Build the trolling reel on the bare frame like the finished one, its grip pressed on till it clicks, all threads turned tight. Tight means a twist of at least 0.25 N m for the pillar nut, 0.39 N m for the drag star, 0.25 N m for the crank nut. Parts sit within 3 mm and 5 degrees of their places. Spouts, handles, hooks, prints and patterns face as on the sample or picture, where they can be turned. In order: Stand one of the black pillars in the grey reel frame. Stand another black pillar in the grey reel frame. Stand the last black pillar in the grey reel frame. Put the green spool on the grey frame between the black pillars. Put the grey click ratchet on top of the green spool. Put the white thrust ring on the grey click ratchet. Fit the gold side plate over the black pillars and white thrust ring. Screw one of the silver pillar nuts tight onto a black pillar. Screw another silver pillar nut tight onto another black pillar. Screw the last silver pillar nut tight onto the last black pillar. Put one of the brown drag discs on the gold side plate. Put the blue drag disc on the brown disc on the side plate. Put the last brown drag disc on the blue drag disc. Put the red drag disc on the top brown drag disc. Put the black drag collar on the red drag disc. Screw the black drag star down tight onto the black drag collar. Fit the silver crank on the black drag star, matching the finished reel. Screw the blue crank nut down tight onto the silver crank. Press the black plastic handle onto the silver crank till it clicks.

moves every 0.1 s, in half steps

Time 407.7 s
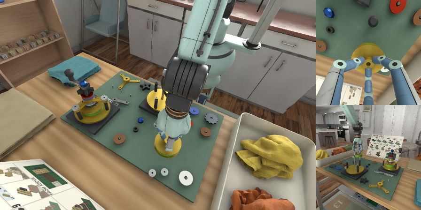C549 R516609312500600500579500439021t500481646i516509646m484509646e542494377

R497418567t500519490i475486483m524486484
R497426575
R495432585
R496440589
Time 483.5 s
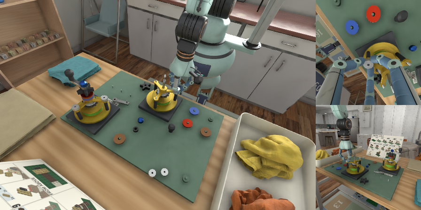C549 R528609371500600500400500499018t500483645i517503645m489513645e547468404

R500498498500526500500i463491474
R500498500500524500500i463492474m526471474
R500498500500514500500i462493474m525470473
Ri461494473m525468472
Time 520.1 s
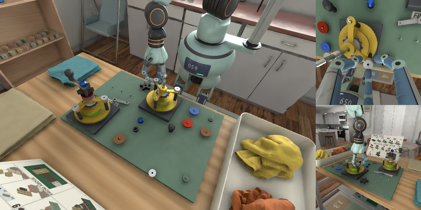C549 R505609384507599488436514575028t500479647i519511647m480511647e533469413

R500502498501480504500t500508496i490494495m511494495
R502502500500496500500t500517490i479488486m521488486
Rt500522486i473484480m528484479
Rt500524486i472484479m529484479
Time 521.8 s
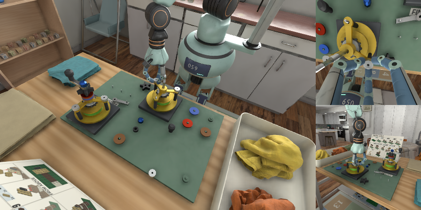C549 R505609383506599490448512584018t500483645i515507645m486509645e534469412

R500496500505546497500
R500496500510542500500
R502496500513540505500
R502496500515538507500i463486471m531475471
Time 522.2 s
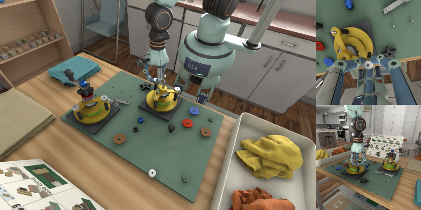C549 R505609383503600495477505597018t500483645i516504645m487512645e535469411

R500496500511538505500i462488471m530474471
R500496502506538501500i461490470m530474471
R500496502502538500500
R500496502500536500500
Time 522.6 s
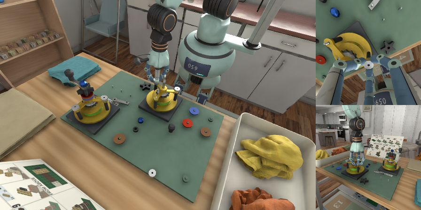C549 R506609383500600500505500600018t500484644i517504645m487511645e536469410

R500496502500536500500i460491469m530473470
R499496504500534500500
R499496504500532500500
R500496502500530500500t501528482i459491469m530472470
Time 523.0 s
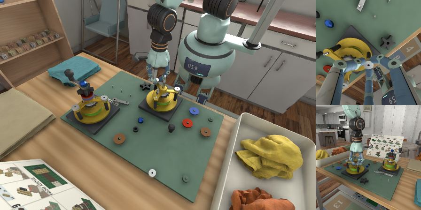C549 R505609383500600500529500596017t500484644i516504645m486510645e536469410

R500496502500526500500
R500496502500522498500
R500496502502514498500t501527482i459492469m530472469
hold
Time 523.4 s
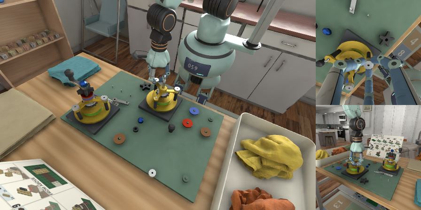C549 R505609383500600500543500590017t500484644i515507645m486510645e536469410

R502496502500502500500
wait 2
R502496502500502500500
hold
Rt501528482m530472468
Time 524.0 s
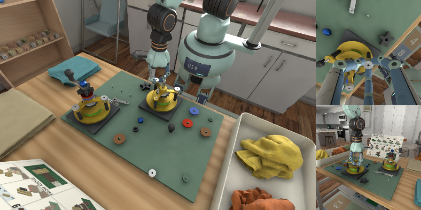C549 R505609383500600500544500590017t500484644i515508645m486509645e536469410

hold
hold
R502496502500508500500
R502496502500514500500
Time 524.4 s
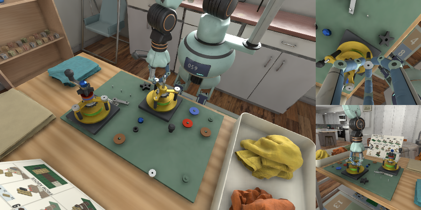C549 R505609383500600500545500589017t500484645i514508645m485509645e536469410

R502496502500518498500
R500496502500520498500
R502496502500514500500
hold
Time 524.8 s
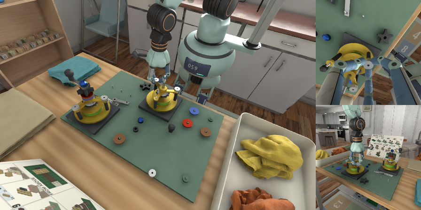C549 R505609383500600500555500584017t500484645i514508645m485509645e536469410

hold
hold
Rt501527483i461490469m530471468
hold
hold
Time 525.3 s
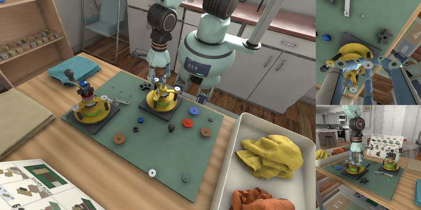C549 R505609383500600500555500584017t500484645i514508645m485509645e536469410

Rt501515492i477492486m519485486
Rt500501500i500499500m501500500
Rt500498500i502500500m499501500
R500498500t500497500i503502500m497502500
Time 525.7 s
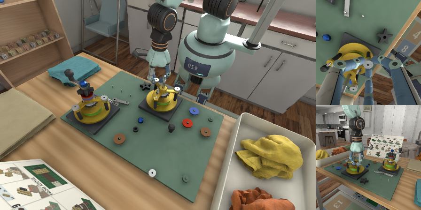C549 R505609383500600500555500583021t500481646i517508646m484510646e536469410

Rt500493500i506505500m493503500
Rt500491500i508506500m492504500
Rt500493501i506504501m494503501
hold
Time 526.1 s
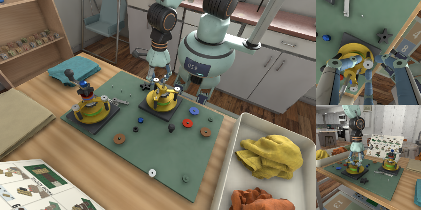C549 R505609383500600500556500583039t500472646i524513646m476514646e536469410

Ri501501501
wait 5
R500492500
R500482500
R500462500
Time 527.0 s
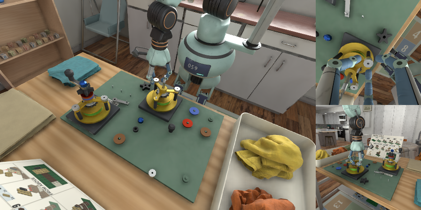C549 R505607383500600500556500583040t500472646i524514647m476514646e537468411

R498438498500496500500
R491424486500486500500
R482428471502470500500
R472452453502450500500t500501500i497498499m502498499
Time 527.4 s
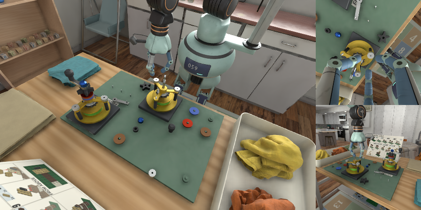C549 R503592380500600500545500589040t500472646i524514647m476514646e544462418

R459476435500434498500t500506498i491495497m508495497
R455500428500424498500t500502500i496498499m503498499
R454516422500418500500t500499501i502501501m498501501
R460524423500418502500
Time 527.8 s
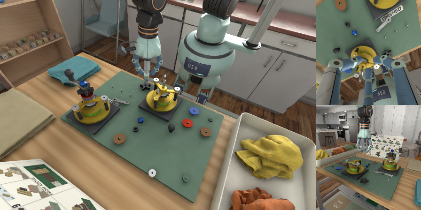C549 R494591365501600501492500600032t500475646i520511645m480512645e538468410

R464526422500418502500
R472524424498420500500
R478526423498418500500
R484526425498420502500
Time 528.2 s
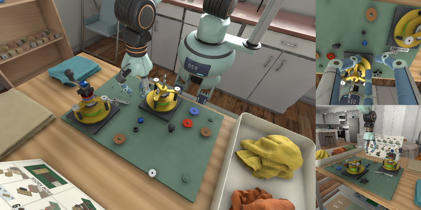C549 R488597348501600501435500576038t500473647i523513647m477514646e532478399

R491526422500418502500
R497524421500418502500
R504524421498418500500
R511524423498418500500
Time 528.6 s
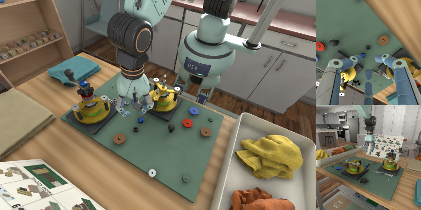C549 R487602331500600501403500524039t500473647i523513647m476514647e529490388

R515526423498418500500
R523526423500420502500
R530526423500418502500
R536524420498418500500
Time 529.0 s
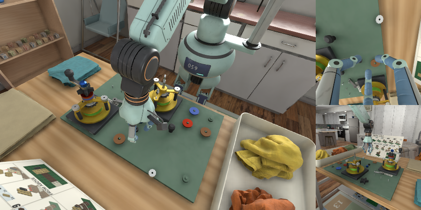C549 R492608314500600501407500463039t500473647i523513647m476514647e530501378

R540526421498418500500
R541530425500422500500
R540534431500428500500
R531538443498442500500
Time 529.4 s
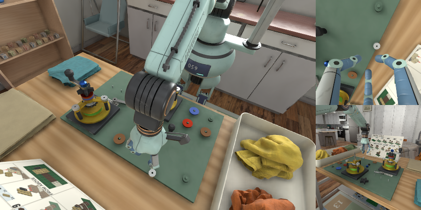C549 R501614297500600501444501417039t500473647i523513647m476514647e534516369

R521542462498460500500
R514542476498474502500
R507534489
R500522498500498500500
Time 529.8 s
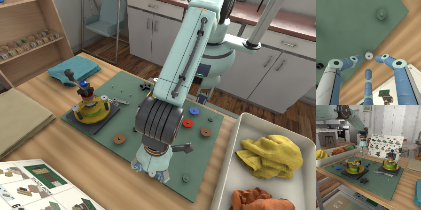C549 R504623291500600500463500407039t500473647i523513647m476514647e536526365

hold
hold
R500500500
hold
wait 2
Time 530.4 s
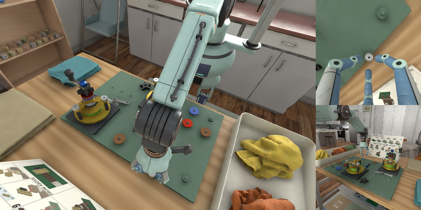C549 R504624291500600500463500407039t500473647i523513647m476514647e535528365

hold
R500502500
hold
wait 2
R500508500
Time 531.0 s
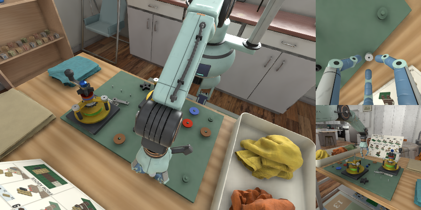C549 R504625291500600500463500407039t500473647i523513647m476514647e535528365

R502516500
R502524500
R502530500t500506500i495497500m504498500
R500526500
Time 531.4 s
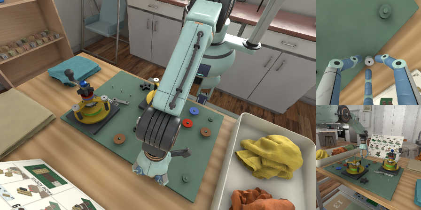C549 R504630292500600500463500407035t500475647i522513647m478513647e535531365

R500518500t500506500m504497500
R500508500t500506500i495497500m504497500
Rt500506500i495497500m504497500
Rt500506500i495497500m504498500
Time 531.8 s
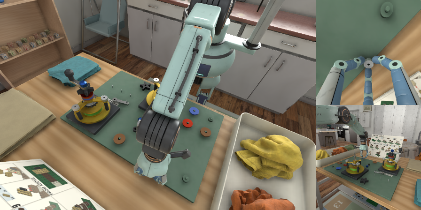C549 R504632292500600500463500407023t500482647i517510647m482510647e535533364

Rt500506500i495497500m505498500
Rt500505498i494496497m506497497
Rt500509495i487493493m512493493
Rt500513492i482490488m517489489
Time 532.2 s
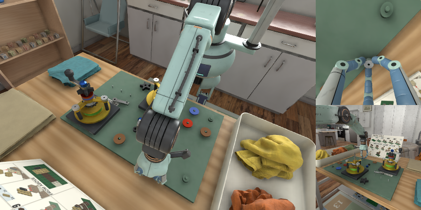C549 R504632292500600500463500407020t500484647i516509647m483510647e535533364

Ri483491490m516490491
R498498500
R498488500t500512494
R500476502500498500500
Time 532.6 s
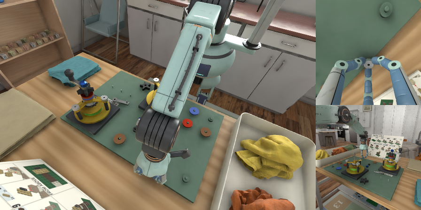C549 R504630292500600500463500407019t500484646i515509646m483509646e535532364

R502462511500488500500
R501454525500472500500
R501448543500450500500
R501450558500434500500
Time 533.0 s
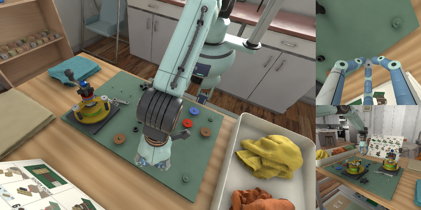C549 R504621297500600500483500401019t500484646i515509646m483509646e535518368

R502454566502424500500
R503460568502420500500
R501464570502418500500
R501468568502420500500
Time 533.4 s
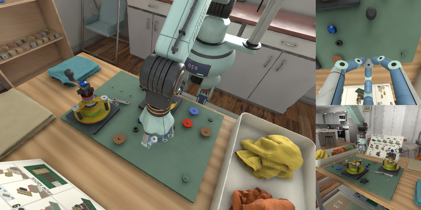C549 R504611314500600500548500412019t500484646i515509646m483509646e536500376

R501470568502420500500
R501468568502420500500
R501468570502418500500
R501468568502418500500
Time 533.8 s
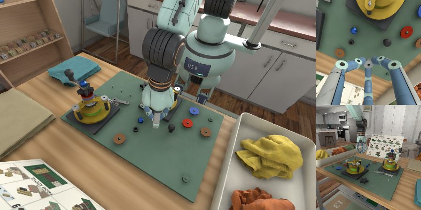C549 R505604329500600500590500456019t500484646i515509646m483509646e537487386

R501468568502418500500
R501470568502420500500
R501472568502420500500
R501474568502418498500
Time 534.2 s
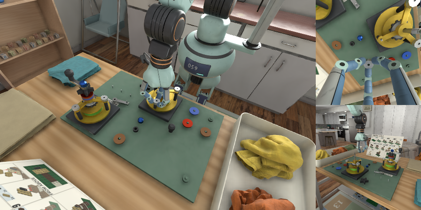C549 R505598344500600500599500516019t500484646i515509646m483509646e539476396

R502480566502422498500
R500488562502428500500
R502500548500442500500
R501512533500460500500
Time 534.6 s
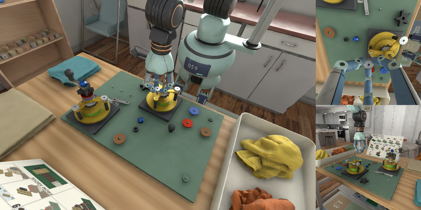C549 R505596356500600499580500560019t500484646i515509646m483509646e541470404

R500520516502478500500
R499524506
hold
R500504500
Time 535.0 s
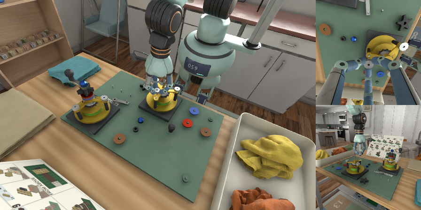C549 R505600357500600500576500565019t500484646i515509646m483509646e540471403

hold
hold
hold
R500510500
R500520500
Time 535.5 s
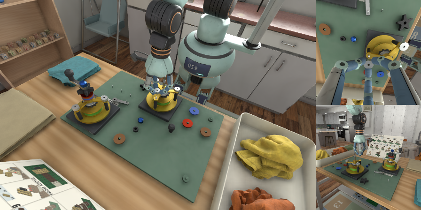C549 R505601357500600500576500565019t500484646i515509646m483509646e540472402

R500526500
R502526500
R502520500
R500514500
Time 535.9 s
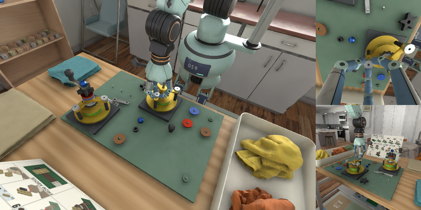C549 R506606357500600501576500565019t500484646i515509646m483509646e538474400

R500512500
R500514500
R500508500
hold
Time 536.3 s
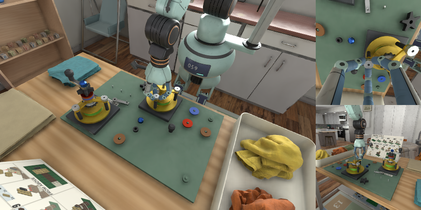C549 R505608357500600500576500565019t500484646i515508646m484509646e537475399

R502502500
R502502500502500500500
hold
hold
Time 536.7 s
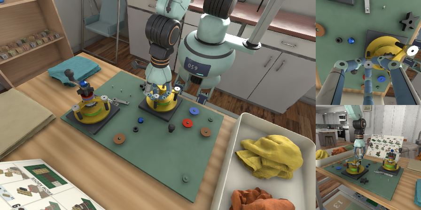C549 R505608357500600501576499565019t500484646i515508646m484509646e537475399

R500502498505510497500t500509495i488493493m512494494
R500504498510522494500t500503498i496498498m504498498
R500504498510542494500t500501500i499500500m500499500
R500504498511562498500t500500501m500499500
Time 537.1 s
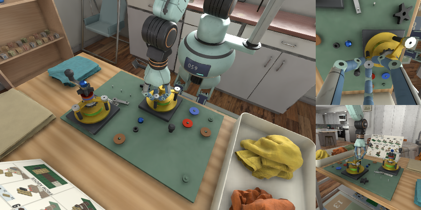C549 R505608357503600506586494550021t500483646i517508647m484510646e536477397

R500502500512586503500t500505498i491497496m506496497
R500502498511606505500t500510495i484493492m512492494
R500502498508612508500t500512494i483492491m514492493
R500502500508614510500t500511495i484493492m512493494
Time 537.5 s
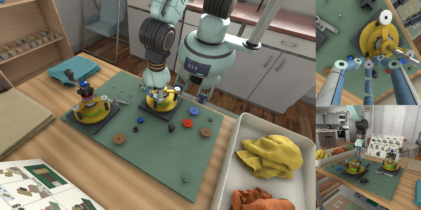C549 R505608357506599510595498469019t500483646i517507646m485510645e535479396

R502502500508616510500t500511495i483493492m512492494
R500502498508616512500
R500502498508614512500
R500502498506614512500
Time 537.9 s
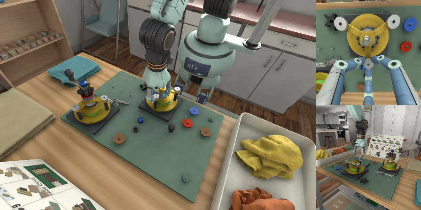C549 R506608357506599511538508408019t500483646i516507646m485509645e535479395

R500502500506614512500
R500502500508616512500t500511495i485494493m510493495
R500502498508614512500
R500502498506614512500i486495493
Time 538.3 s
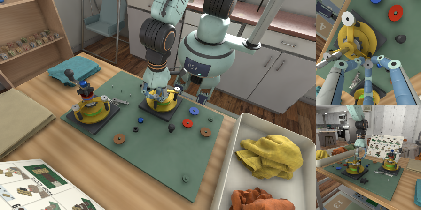C549 R506608357506599511454512412019t500482647i516507646m484508645e535479395

R498502500506612512500t500511495i487496494m510494496
R498502500508616512500t500510495
R498502500508616510500i488496495m510494496
R500502500506614512500m510494495
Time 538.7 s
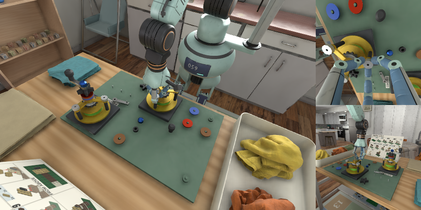C549 R506608357506599511403509478019t500482647i515507645m484508646e535479395

R500502502508614512500
R500502500508616512500
R500502500508616512500t500511495i488495495m512493494
R500502502506612512500
